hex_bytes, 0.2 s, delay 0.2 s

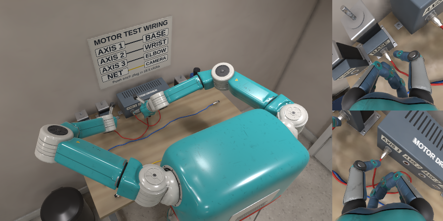R -108 970 812, -44 82 38, 86 24 46, 38, tips 0 -29 123, -17 0 77, 0 23 123, 11 0 99. L -267 979 746, -16 78 61, 83 -23 50, 35, tips 0 26 123, -17 0 77, 0 -23 123, 11 0 98. Base. Camera 1048, 1 76 65, 100 -2 0

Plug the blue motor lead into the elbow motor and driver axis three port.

7C499374E6D6878943B198008008008008008008008008008008008007B27D07679418576CFB7C800800800800800800800800800800800800800800800
